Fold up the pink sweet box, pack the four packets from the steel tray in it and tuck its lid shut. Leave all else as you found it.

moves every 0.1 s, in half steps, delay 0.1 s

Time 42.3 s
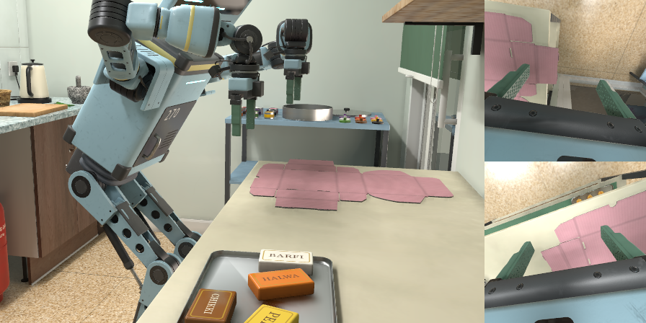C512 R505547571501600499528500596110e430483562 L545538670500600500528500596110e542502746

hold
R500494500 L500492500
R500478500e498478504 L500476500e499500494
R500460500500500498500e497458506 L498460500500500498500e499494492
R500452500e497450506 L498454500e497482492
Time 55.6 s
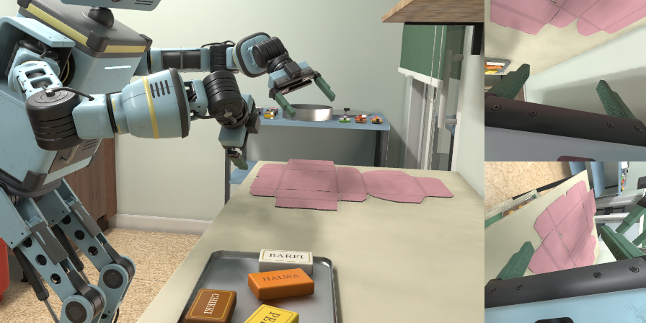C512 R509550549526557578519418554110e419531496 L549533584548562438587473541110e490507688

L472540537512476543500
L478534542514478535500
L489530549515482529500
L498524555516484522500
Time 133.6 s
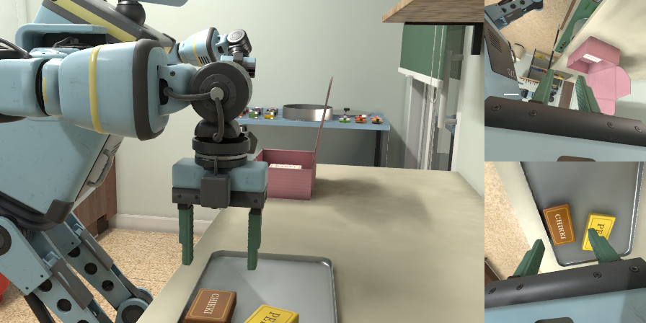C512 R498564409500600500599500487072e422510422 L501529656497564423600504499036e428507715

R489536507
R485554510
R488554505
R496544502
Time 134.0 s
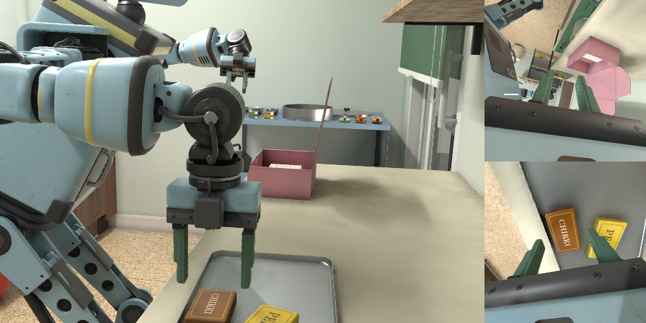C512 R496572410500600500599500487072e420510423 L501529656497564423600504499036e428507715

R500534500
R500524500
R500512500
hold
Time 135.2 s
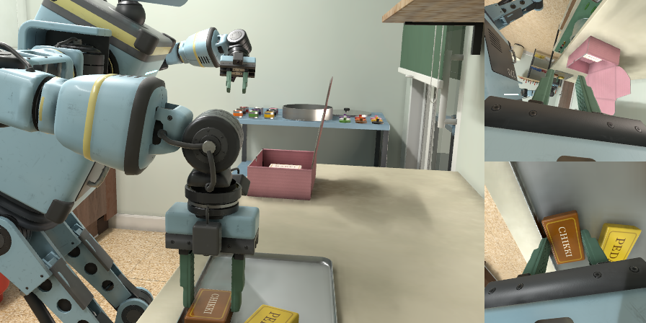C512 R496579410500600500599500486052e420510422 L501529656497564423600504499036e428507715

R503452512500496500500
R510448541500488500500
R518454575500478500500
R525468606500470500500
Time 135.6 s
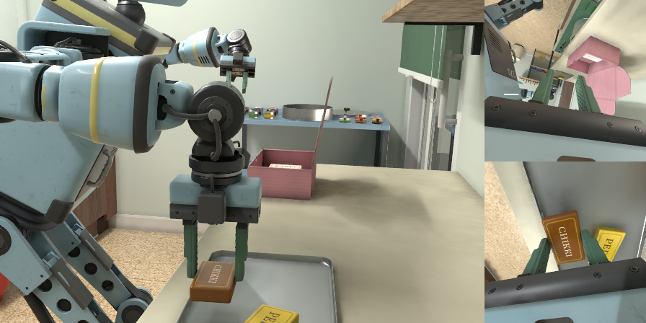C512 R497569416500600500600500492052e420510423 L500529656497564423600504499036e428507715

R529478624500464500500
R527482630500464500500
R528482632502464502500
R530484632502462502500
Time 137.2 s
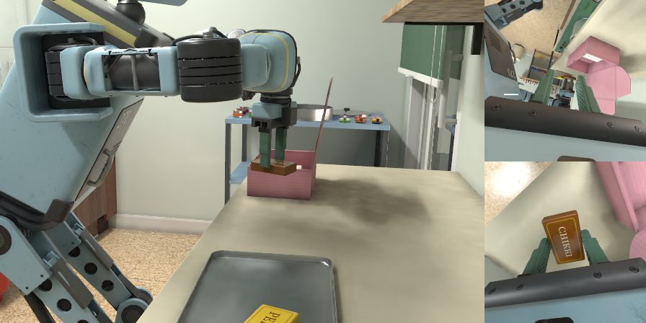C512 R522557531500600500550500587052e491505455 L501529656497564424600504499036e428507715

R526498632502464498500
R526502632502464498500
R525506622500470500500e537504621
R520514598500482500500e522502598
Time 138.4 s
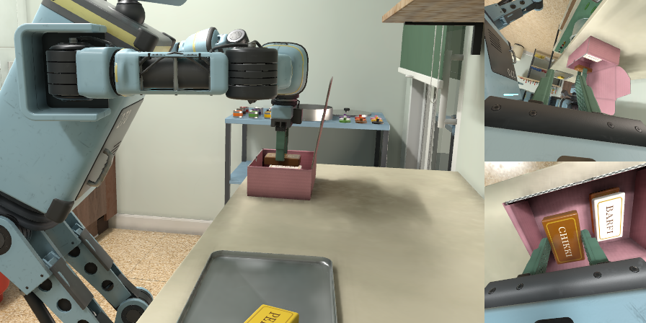C512 R530565572500600500518500598052e508508497 L500529656497564423600504499036e428506715

R498576498
R500558500e498526500
R500534500e500510504
R500514500
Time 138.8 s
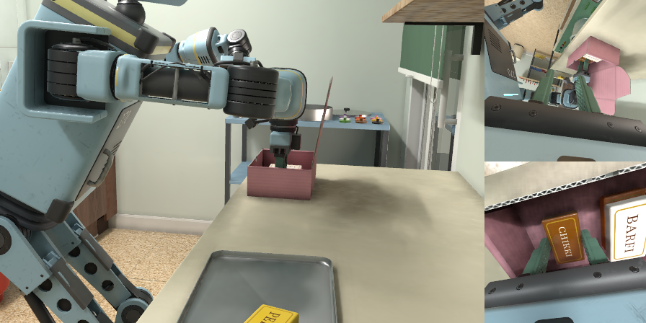C512 R530579572500600500518500598052e508517497 L501529656497564423600504499036e428507715

hold
hold
R500500500
hold
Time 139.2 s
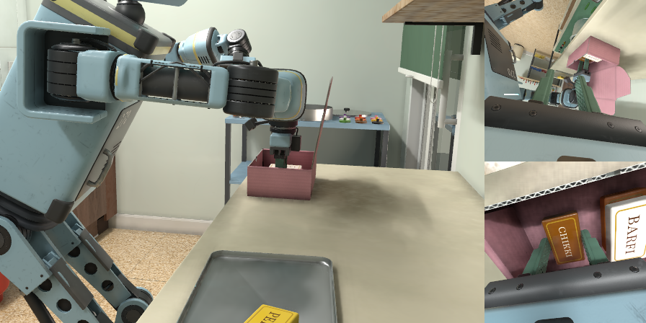C512 R530579572501600500518500598052e508517498 L500529656497564423600504499036e428507715

hold
hold
R500500500500500500520
hold
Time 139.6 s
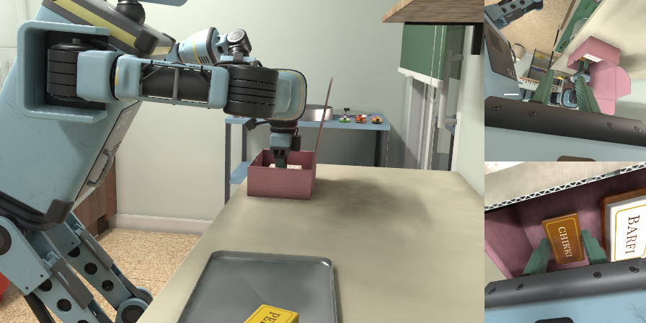C512 R530579572501600500518500598053e508517498 L501529656497564423600504499036e428507715

hold
hold
hold
R500480500
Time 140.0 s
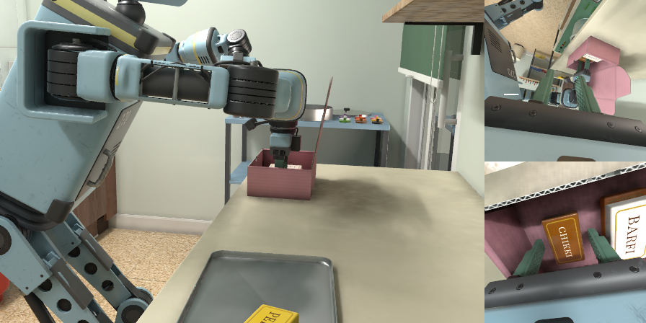C512 R530579572501600500518500598072e508517498 L501529656497564423600504499036e428507715

R500452500500500502500
R500422500
R500402496
R492418457500498500500e494452456
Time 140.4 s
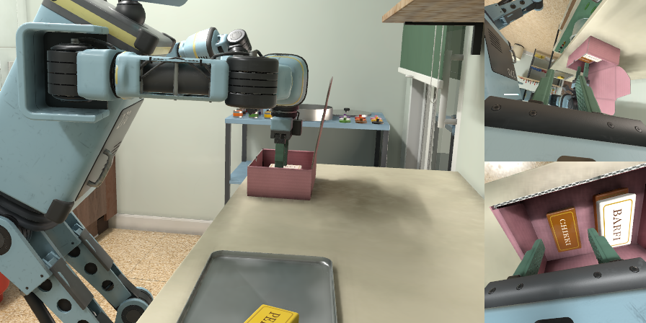C512 R530567572500600500518500598072e508512497 L501529656497564423600504499036e428507715

R482452403500494500500e482470407
R477480370500486500500e467486375
R474494360500480500500
R476500360500474500500
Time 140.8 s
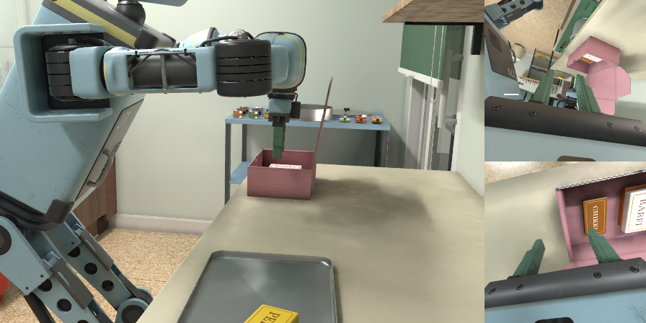C512 R526557551500600501511499599072e504505480 L501529656497564423600504499036e428507715

R478504362498470500500
R483502359498468500500
R487502359500468500500e413500396
R489504358500468500500
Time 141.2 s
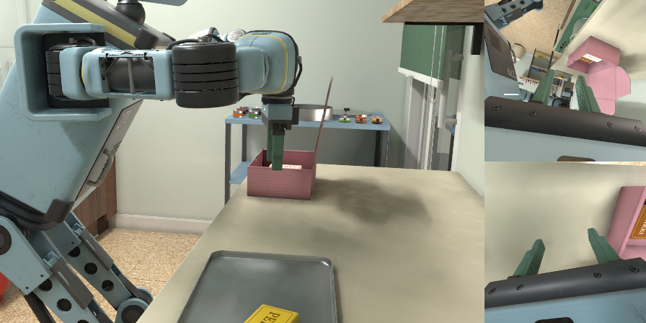C512 R522557520500600500488500599072e490507453 L501529656497564423600504499036e428507715

R490506360500468500500
R490508360500468500500
R490506360500468500500
R490506360498468500500
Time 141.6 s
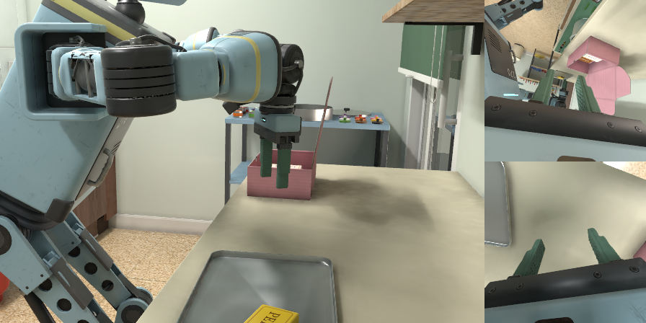C512 R520558489500600501465499594072e468508434 L501529656497564423600504499036e428506715

R492506362498468498500
R492506362500468498500
R492508360500468500500
R492508360498468498500
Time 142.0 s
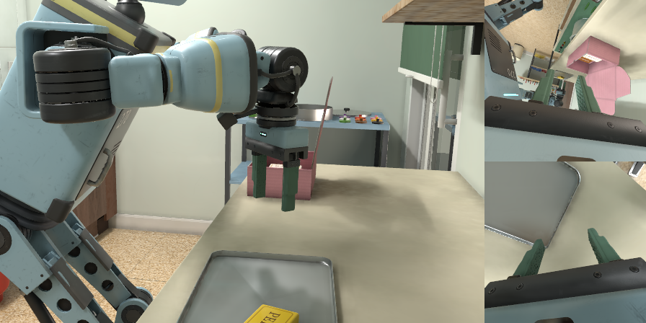C512 R518559458500600501444499583072e449510426 L501529656497564423600504499036e428506715

R490510362498468498500
R490510362498468498500
R492510362498468498500
R492510362500468498500
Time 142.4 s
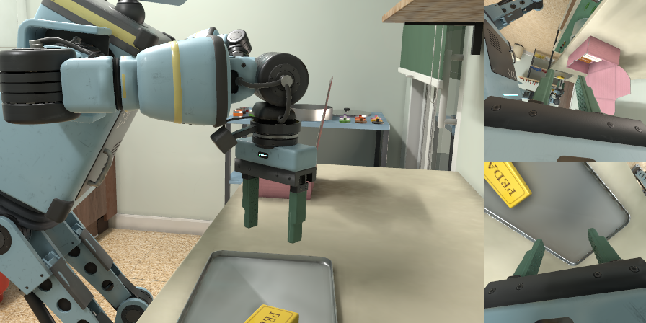C512 R516562428500600500426500567072e439510423 L501529656497564423600504499036e428506715

R492510362500468500500
R494510380498472500500
R497508408498476498500
R498506446498486498500
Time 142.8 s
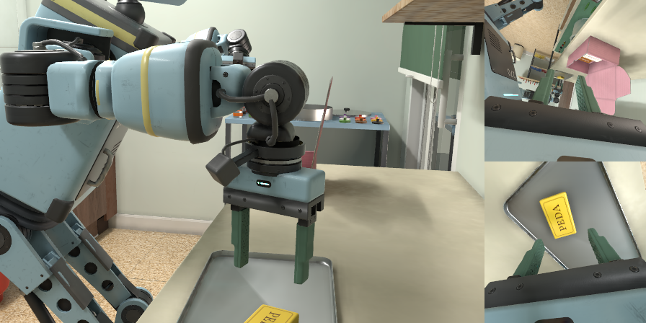C512 R513564400499600501413499549072e439510424 L501529656497564423600504499036e428506715

R502502482
hold
hold
hold
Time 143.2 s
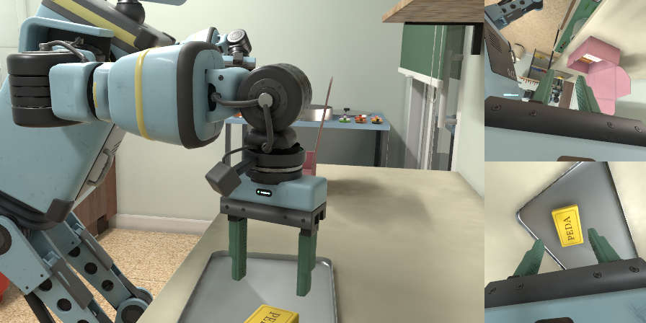C512 R513564395500600500411500546072e441511424 L501529656497564423600504499036e428506715

hold
R499528510500498500500
R496554517
R495558511
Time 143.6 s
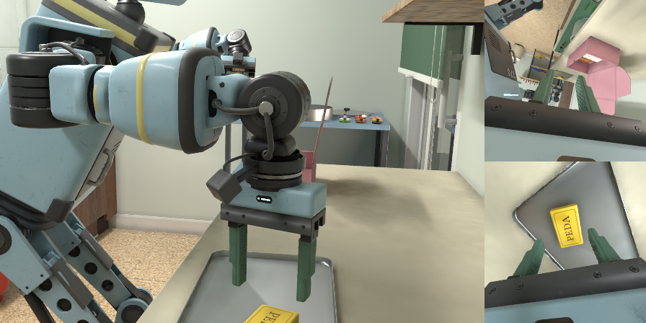C512 R513568397500600500411500545072e441511424 L501529656497564423600504499036e428506715

R498546504
R500536502
R500528500
R500516500
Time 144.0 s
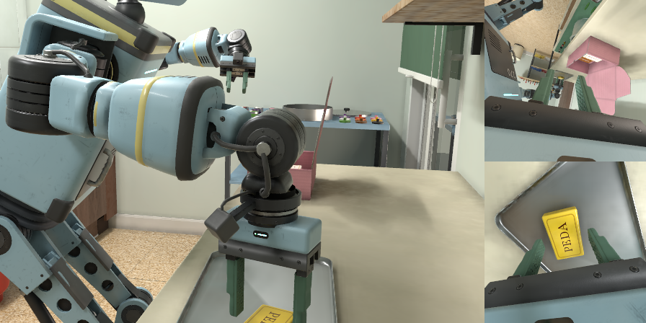C512 R513578398500600500411500545072e440513424 L501529656497564423600504499036e428506715

hold
R500500500
hold
R500500500500500500477
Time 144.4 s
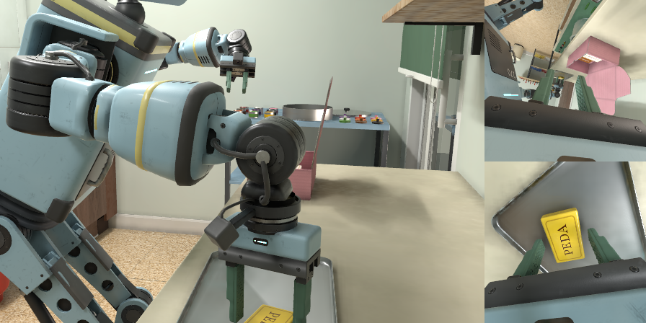C512 R513579398500600500411500545072e441513424 L501529656497564423600504499036e428506715

hold
hold
hold
R500496500
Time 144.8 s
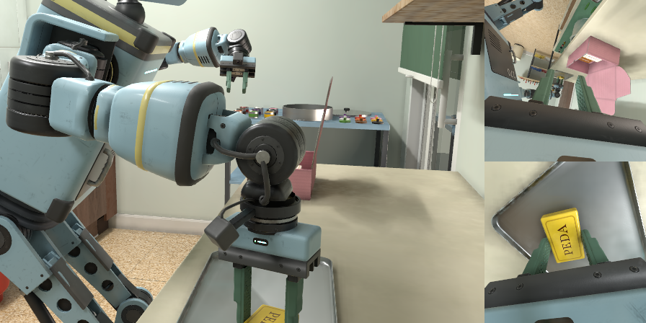C512 R513579398500600500410500545052e441513424 L501529656497564423600504499036e428506715

R500478500
R500458504
R503450530500506500500
R506450562500514500500
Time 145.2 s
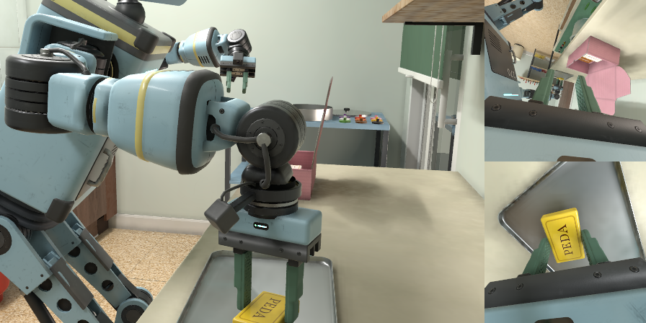C512 R513573399500600500411500545052e440512424 L501529656497564423600504499036e428506715

R508462596500522502500
R508476620500528502500
R509484630500530502500
R510484632502530502500
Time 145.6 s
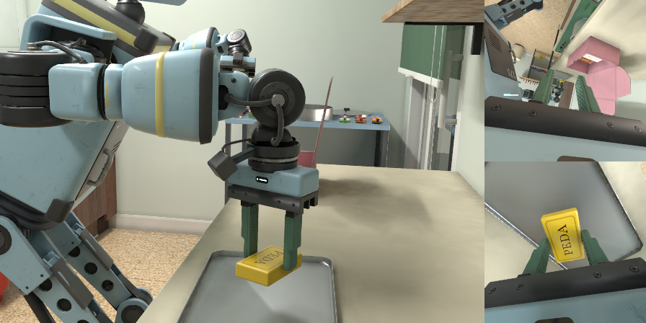C512 R515566421500600500420500560052e437511423 L501529656497564423600504499036e428506715

R512484634502530500500
R512484634500530500500
R510486634500530502500e549500509
R512486632502530502500
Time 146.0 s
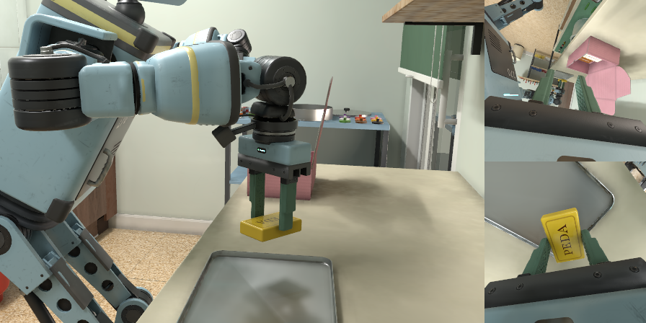C512 R517562450500600499436501577052e442512424 L501529656497564423600504499036e428506715

R512486632502530502500
R510488634502530502500
R510490632500532502500
R510490632500532500500e589502545
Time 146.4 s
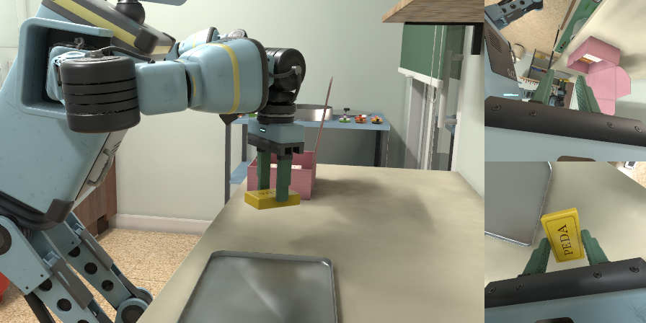C512 R519559479500600500455500589052e457513429 L501529656497564424600504499036e428506715

R510490632500530500500e590498551
R510490632502530502500
R509494630500532502500
R512494632500532500500
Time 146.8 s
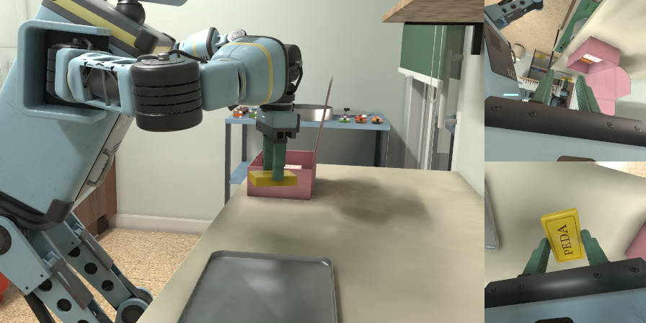C512 R521558508500600500477500597052e477513441 L501529656497564424600504499036e428507715

R512498632500530500500e582500592
R515498629500530500500e575496601
R519498629500530500500e568498610
R521500630502530500500e558498613
